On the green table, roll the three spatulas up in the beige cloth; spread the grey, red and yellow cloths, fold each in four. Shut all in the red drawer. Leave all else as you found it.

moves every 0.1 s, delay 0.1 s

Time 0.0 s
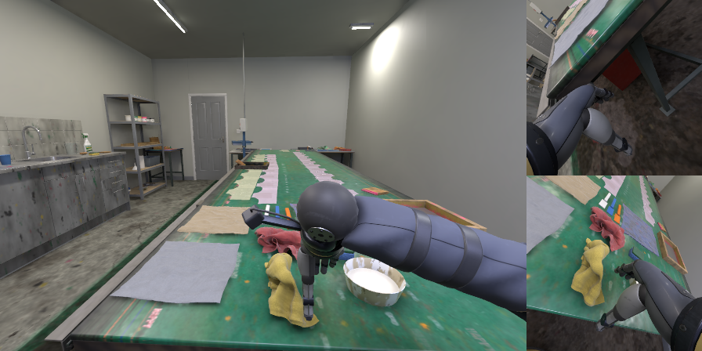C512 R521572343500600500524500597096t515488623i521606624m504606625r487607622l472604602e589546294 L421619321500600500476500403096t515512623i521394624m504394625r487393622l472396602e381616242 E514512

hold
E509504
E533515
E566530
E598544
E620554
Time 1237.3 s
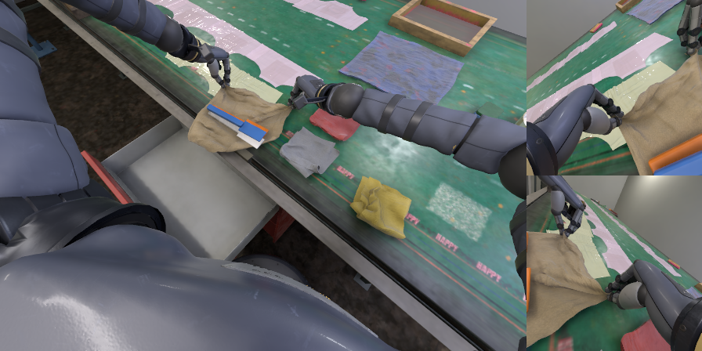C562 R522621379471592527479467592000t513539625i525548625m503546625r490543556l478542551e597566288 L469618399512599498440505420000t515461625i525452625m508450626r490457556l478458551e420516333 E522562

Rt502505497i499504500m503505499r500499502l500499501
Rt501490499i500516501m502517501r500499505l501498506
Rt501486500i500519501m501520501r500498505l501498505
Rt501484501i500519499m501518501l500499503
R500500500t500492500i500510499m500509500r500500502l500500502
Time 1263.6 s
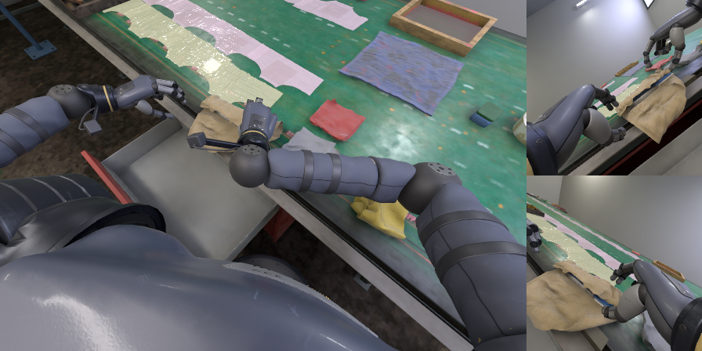C562 R488610349487583554531452582054t515513624i524581625m506581625r490540566l479539560e567591291 L438612363557578527435562456044t515482624i523423625m507424625r490460566l479461560e370574268 E522562

R493509509505510499500e473517494 L494515479507494492500
R496511505505509498500e477518490 L496519478508493491500
R498513503504508499500e481519488 L498522476509492490500
R499511502504507499500e485516489 L500521479509493492500
R501509501503505499500e490511492 L501517484507494494500
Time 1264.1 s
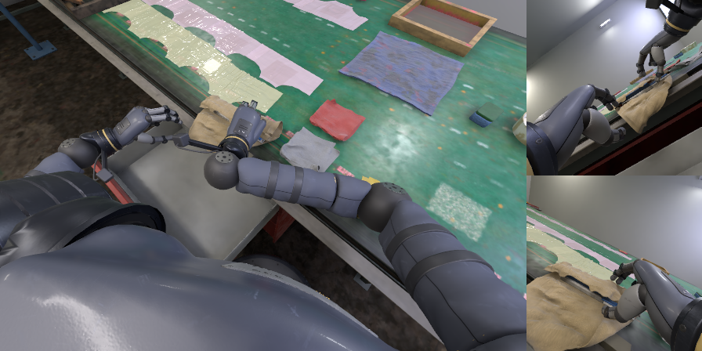C562 R486615353497579561542446573054t515513624i524581625m506581625r490540566l479539560e556598287 L436621352563564544451577459044t515483624i523423625m507424625r490460566l479461560e378591250 E522562

Re495505496 L501510492
R500502500 L500503498501499499500
L500500500
R500500500
hold
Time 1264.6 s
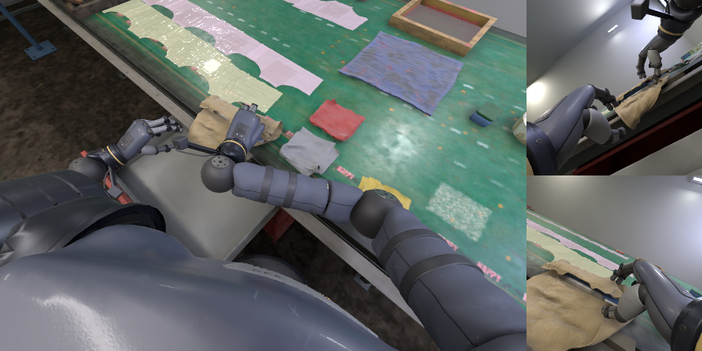C562 R486617353500578562543444571054t515513624i524581625m506581625r490540566l479539560e553601285 L436625349564558550457581461044t515483624i523423625m507424625r490460566l479461560e385599242 E522562

R502500502 L501502499
R503500504 L502504499501499499500
R505500506500501500500 L502505499502498498500
R505500508 L503507498503498498500
R505500508 L503508498503498499500
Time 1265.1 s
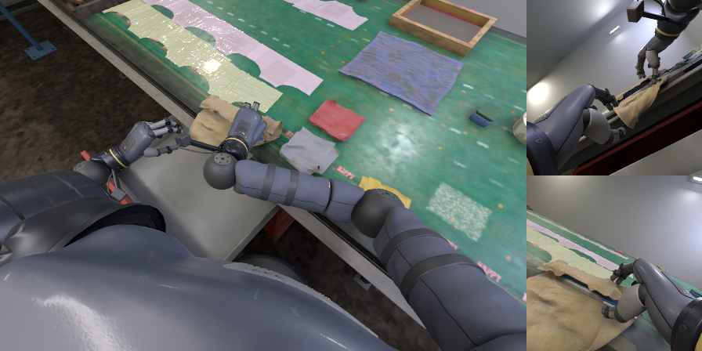C562 R487617355500578562544444570054t515513624i524581625m506581625r490540566l479539560e554601285 L437626349564556552459583462044t515483624i523423625m507424625r490460566l479461560e387601242 E522562

R505500508 L503507499503498499500
R506500508501500500500 L503507498503497498500
R505500508 L503508498503497498500
R504500506 L503506498503498499500
R503500504 L502504499
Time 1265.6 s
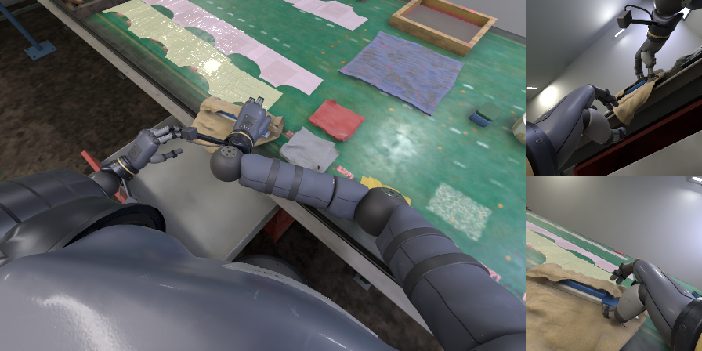C562 R490617360500578563544443570054t515512624i524581625m506581625r490540566l479539560e555601285 L438631348563551558463586465044t515483624i523423625m507424625r490460566l479461560e394607239 E522562

R502500502
L500501500
hold
hold
R499494499498496500500t500504500i500497500m500497500 L501501500501499499500
